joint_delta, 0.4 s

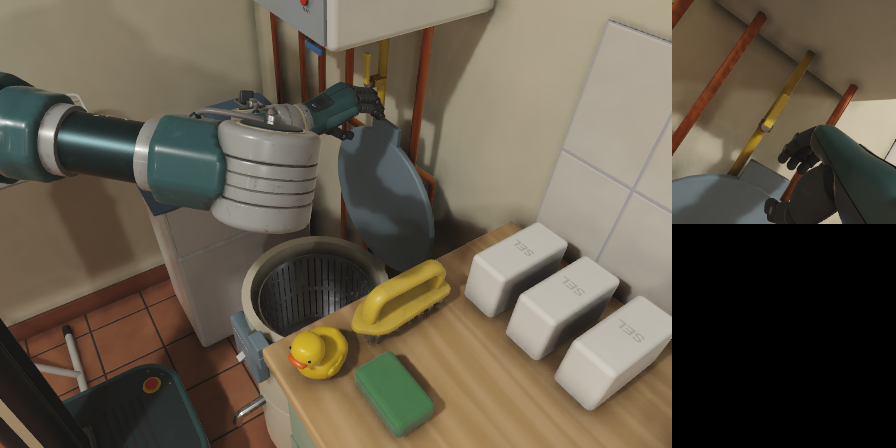R joints 85 44 -114 113 -15 -69 116, 634 -97 999, 71 7 -71, 71 -4 70, 44, tips 15 18 124, 21 77 125, 4 76 125, -12 77 122, -28 79 109. Torso joints 727. Camera 166 -752 1480, 40 62 -68, 84 -54 0

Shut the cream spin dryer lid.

R492457505398502557521494t500504500i500497500m500498500r499498500l500497500
